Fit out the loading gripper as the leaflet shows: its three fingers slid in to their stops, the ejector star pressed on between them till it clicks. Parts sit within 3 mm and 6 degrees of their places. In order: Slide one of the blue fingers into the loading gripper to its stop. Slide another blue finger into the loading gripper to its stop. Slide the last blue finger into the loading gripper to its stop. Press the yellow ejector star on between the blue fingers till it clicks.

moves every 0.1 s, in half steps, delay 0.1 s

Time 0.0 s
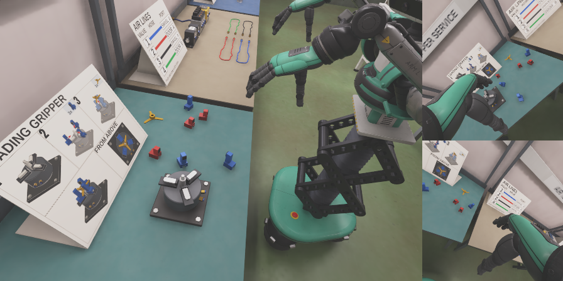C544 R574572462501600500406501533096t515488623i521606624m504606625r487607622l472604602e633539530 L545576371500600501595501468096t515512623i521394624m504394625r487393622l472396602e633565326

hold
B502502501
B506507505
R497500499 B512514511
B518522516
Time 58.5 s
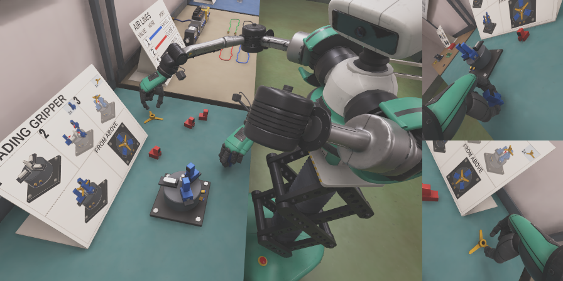C544 R454644438500600500408500460013t515526624i516566625m506543574r490540566l479539559e547589492 L527649379500600500572500569020t515472624i523436626m507436625r490460561l479460555e532560327

Ri499501500 L468474491498538501500
L467472493498538501500
Rr500500499 L465472492500538500500r500499498l500499499
L466472490500538500500
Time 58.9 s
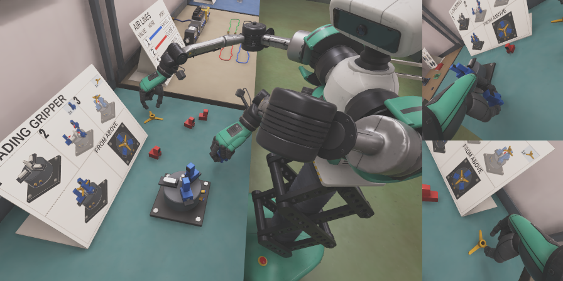C544 R454643438500600500408500460015t515526625i515568626m506543574r490540567l478539560e547588492 L521643378500600500587500549020t515472624i524436626m506436625r490460559l479460553e535554317

L466470490500536500500e526478451
L467470492500538500500r499499499l500499499e529478452
L467472492498538501500e527484455
L468472489498538501500e529490452
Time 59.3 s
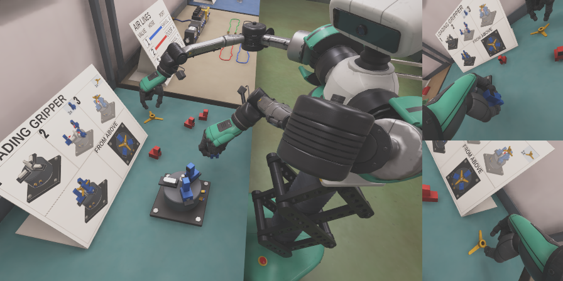C544 R454643438500600500408500460015t515526625i515568626m506543574r490540566l478539560e547588492 L513637376500600500598500519020t515472624i524436626m506436625r490459557l478459552e541549306

L466472490500538500500r500498499e529494454
L467472492500538500500
L467472492500536500500
L466470490500536500500
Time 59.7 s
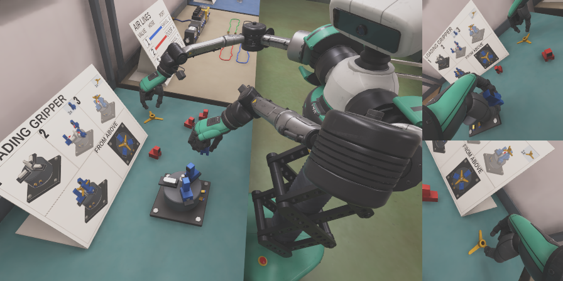C544 R454643438500600500408500460015t515526625i515568626m506543574r490540566l478539560e547588492 L506631375500600499599500490020t515472624i524436626m506436625r490457556l478458551e547548297

L468474489500538500500
L467478487500538500500
L467486483500538500500e518504476
L468492478500538500500
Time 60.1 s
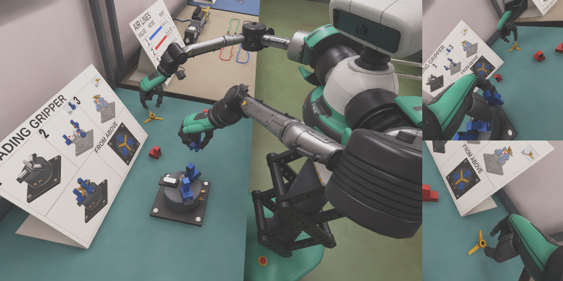C544 R454643438500600500408500460015t515526625i515568626m506543574r490540566l478539560e547588492 L499625373500600500593500463020t515472624i524436626m506436625r490457556l478458551e551549289

L467498476499538498500
L467506472499540498500
L467506472500540500500
L469506471500540500500
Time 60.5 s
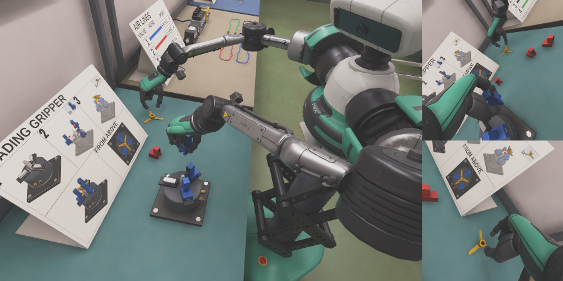C544 R454643438500600500408500460015t515526625i515568626m506543574r490540566l478539560e547588492 L491625368500600500578500438020t515472624i524436626m506436625r490457556l478458551e554551285

L469504471500540500500
L469504471500540500500
L468506474500538500500
L468506474502538499500
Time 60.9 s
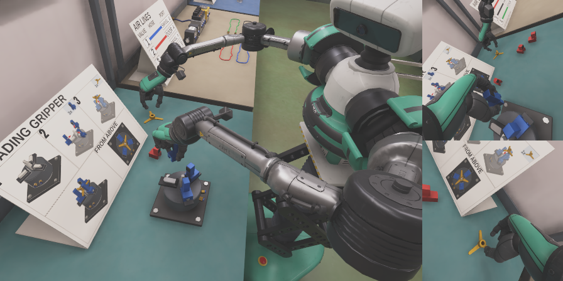C544 R454643438500600500408500460015t515526625i515568626m506543574r490540566l478539560e547587492 L484626361500600500557500418020t515472624i524436626m506436625r490457556l478458551e553560283

L468506474502540499500t502476491
L469506471500540500500
L470504473500538500500
L468504474500538500500
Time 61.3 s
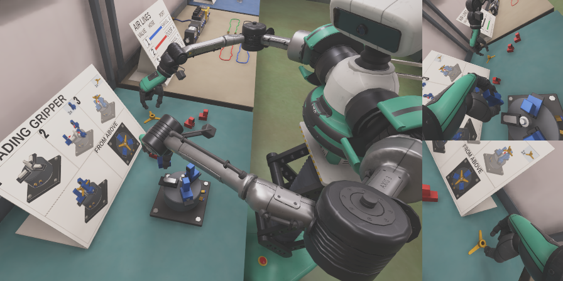C544 R454643438500600500408500460015t515526625i515568626m506543574r490540566l478539560e547587492 L477627355500600500532500405020t515472624i524436626m506436625r490457556l478458551e549568285

L468506474500538500500e466516539
L473508474500538500500
L489512478500534500500
L509520486500528500500
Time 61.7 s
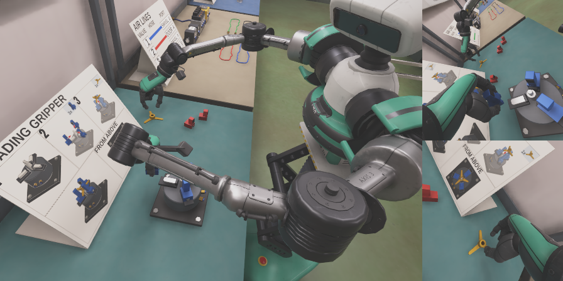C544 R454643438500600500408500460015t515526625i515568626m506543574r490540566l478539560e547588492 L470629349500600501504501400020t515472624i524436626m506436625r490457556l478458551e542572292

L518518491498520501500
L519516495498514501500
L514510497
L506504500500502500500
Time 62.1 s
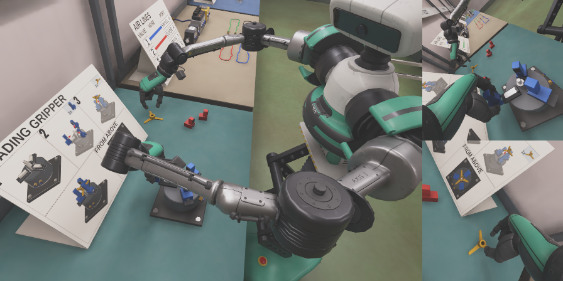C544 R454643438500600500408500460015t515526625i515568626m506543574r490540566l478539560e547588492 L473633347500600500487500401020t515472624i524436626m506436625r490457556l478458551e541575293

hold
hold
hold
L502502499501498502500
L501506502504494505500
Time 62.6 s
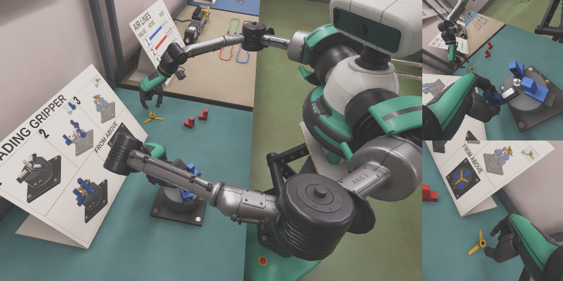C544 R454643438500600500408500460015t515526625i515568626m506543574r490540566l478539560e547588492 L473633347500600500487500401020t515472624i524436626m506436625r490457556l478458551e542575293

L501508502507490508500
L504504500507494506500
L510502498
L512502497
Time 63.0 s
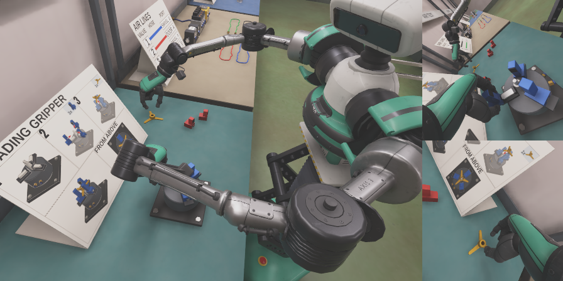C544 R454643438500600500408500460015t515526625i515568626m506543574r490540566l478539560e547588492 L474634347495600504491504400020t515472624i523437626m506436625r490457556l478458551e544576289

L512502497
L512502497
L512502497
L512502497
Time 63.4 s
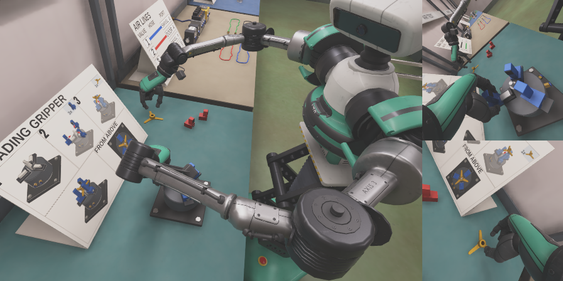C544 R454643438500600500408500460015t515526625i515568626m506543574r490540566l478539560e547588492 L476634347495600504491504400020t515472624i523437626m506436625r490457556l478458551e546576287

L512502497e511494489
L513502499e511494489
L514502497e511494489
L514500497
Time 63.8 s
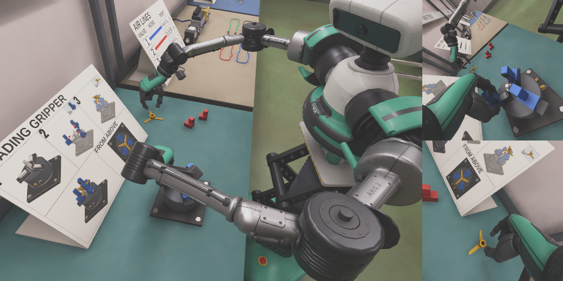C544 R454643438500600500408500460015t515526625i515568626m506543574r490540566l478539560e547588492 L479635347495600504491504400020t515472624i523437626m506436625r490457556l478458551e548575285

L512502497
L512502497
L512500497
L512500497
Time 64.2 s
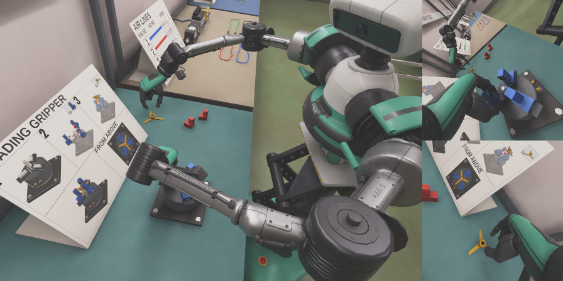C544 R454643438500600500408500460015t515526625i515568626m506543574r490540566l478539560e547588492 L481634346496600504491504400020t515472624i523437626m506436625r490457556l478458551e549575283

L512502497
L510502498
L506500498
hold
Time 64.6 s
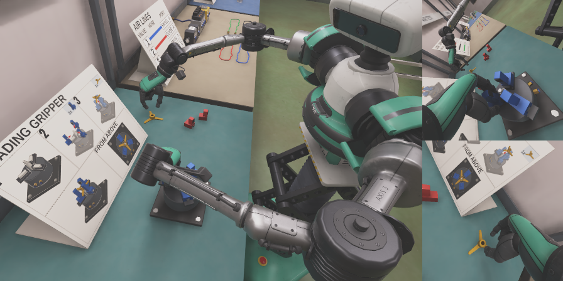C544 R454643438500600500408500460015t515526625i515568626m506543574r490540566l478539560e547588492 L483634346495600504491504400020t514471624i523437626m506436625r490457556l478458551e551575282

hold
R500518494 Lt502487497i499508498m500507498
R498536490500498500500 Lt500499500i500501500m500501500
R499544492 L502498499t500501500i500499500m500499500
R501542497 L502494499t500501500i500498500m500498500
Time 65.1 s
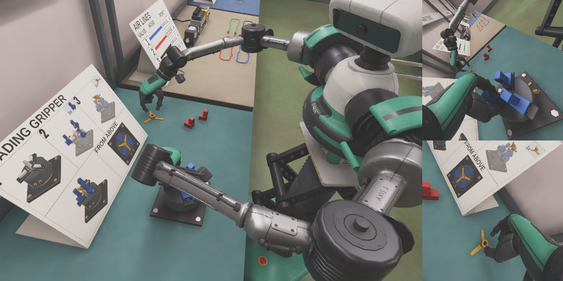C544 R454647437500600500408500460015t515526625i515568626m506543574r490540566l478539560e547589491 L483634346496600504491504400022t514473624i524436626m506435626r490457556l478458551e551575282

R502534499 L501484497t500501500i500498500
R502520499 L502472499t500502500i500498500m500498500
R500508500 L500454500t501507500i500491499m500492499r500501502l500501502
R500502500 L500440500t501507500r500502506l501503503
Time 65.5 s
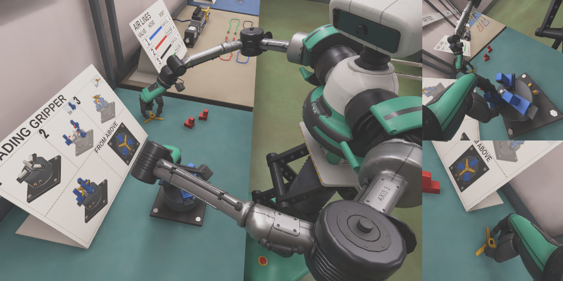C544 R454654436500600500409500459015t515526625i515568626m506543574r490540566l478539560e546592490 L484631346496600504491504400026t513474624i524433626m506433626r490457556l478458551e551574281

L500442500498498501500r500501505l501502505e506476498
L500454500t501502500i500498500m500498500r500501503l500501503e501476502
L500474500500500500500r500500502l500500502
Lr500500502l500500502
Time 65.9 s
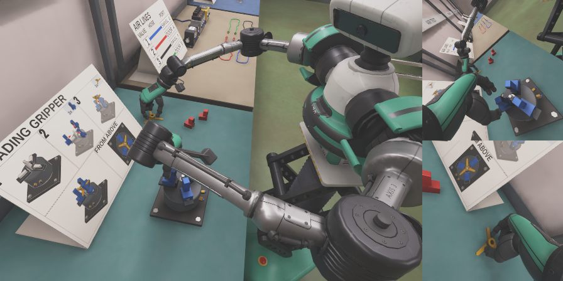C544 R454654436500600500409500459015t515526625i515568626m506543574r490540566l478539560e546592490 L484620346495600504492503400041t514481624i524425625m506425625r490459561l479461556e552569281

L500500500r500500502
Lr500500502l501500502
Rt500504500i500496500 L499498498r500500502
Rt500506500i500494500 L501494480499494498500r500500502l500500502
R501498502 L503488458497484497500
